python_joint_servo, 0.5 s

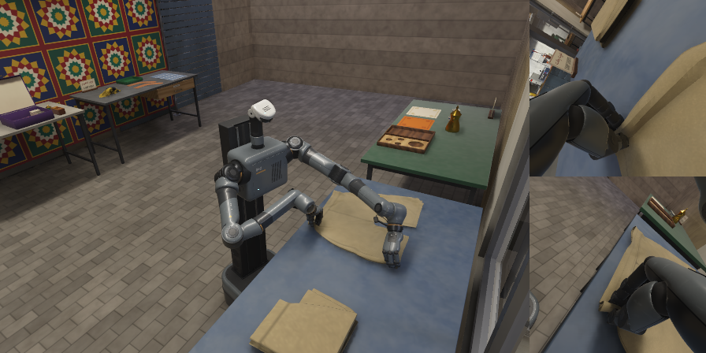R joints 46 40 -58 128 76 -66 -21, 356 78 18, -1 6 -100, -27 96 6, 1, tips 16 36 124, 24 53 125, 6 53 125, -13 48 121. L joints 67 25 -41 45 81 -58 -59, 778 103 18, 27 3 -96, -31 95 -6, 0, tips 16 -36 124, 24 -52 125, 6 -52 125, -13 -48 121. Torso joints 548. Base. Camera 1268 -963 1071, -67 55 -49, 65 76 -5
right.servo_j([0.796, 0.699, -1.008, 2.243, 1.329, -1.148, -0.368])
right.gripper.move(0.001)
right.move_thumb(0.016, 0.036, 0.124)
right.move_index(0.024, 0.053, 0.125)
right.move_middle(0.006, 0.053, 0.125)
right.move_ring(-0.013, 0.048, 0.121)
left.servo_j([1.168, 0.437, -0.720, 0.782, 1.416, -1.008, -1.036])
left.gripper.move(0.000)
left.move_thumb(0.016, -0.036, 0.124)
left.move_index(0.024, -0.052, 0.125)
left.move_middle(0.006, -0.052, 0.125)
left.move_ring(-0.013, -0.048, 0.121)
torso.move(0.548)
base.move(0.000, 0.000, 0.000)

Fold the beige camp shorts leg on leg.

right.servo_j([0.819, 0.699, -0.983, 2.259, 1.353, -1.172, -0.340])
right.gripper.move(0.000)
right.move_thumb(0.022, 0.076, 0.104)
right.move_index(0.022, 0.029, 0.113)
right.move_middle(0.006, 0.041, 0.118)
right.move_ring(-0.012, 0.048, 0.121)
left.servo_j([1.173, 0.483, -0.711, 0.868, 1.401, -1.051, -0.973])
left.move_thumb(0.021, -0.073, 0.105)
left.move_index(0.022, -0.029, 0.114)
left.move_middle(0.006, -0.041, 0.119)
